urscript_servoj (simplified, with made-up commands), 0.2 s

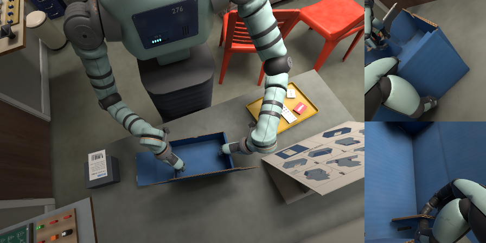R joints 13 17 -27 107 35 -80 14, 442 -113 49, 17 -17 -97, 76 65 2, 0, tips 11 30 91, 16 42 92, 5 38 52. L joints 33 30 -38 79 102 -83 -45, 425 110 17, -2 -4 -100, 11 99 -4, 4, tips 12 -32 103, 16 -48 104, 3 -49 103. Torso joints 328. Base. Camera 555 -33 803, -38 -1 -93, 25 96 -11
right: servoj([0.2336, 0.2963, -0.4716, 1.8630, 0.6098, -1.3931, 0.2387])
right: rq_move(255)
right: set_thumb([0.011, 0.030, 0.091])
right: set_index([0.016, 0.042, 0.092])
right: set_middle([0.005, 0.038, 0.052])
left: servoj([0.5708, 0.5255, -0.6636, 1.3833, 1.7875, -1.4533, -0.7850])
left: rq_move(243)
left: set_thumb([0.012, -0.032, 0.103])
left: set_index([0.016, -0.048, 0.104])
left: set_middle([0.003, -0.049, 0.103])
set_torso([0.328])
set_base([0.000, 0.000, 0.0000])

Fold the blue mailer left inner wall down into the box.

right: servoj([0.2357, 0.2785, -0.4891, 1.8581, 0.5923, -1.3961, 0.2451])
right: set_thumb([0.019, 0.047, 0.081])
right: set_index([0.019, 0.031, 0.084])
left: servoj([0.5523, 0.5501, -0.6492, 1.3919, 1.8163, -1.4614, -0.8087])
left: rq_move(255)
left: set_thumb([0.015, -0.052, 0.094])
left: set_index([0.016, -0.036, 0.099])
left: set_middle([0.003, -0.045, 0.101])
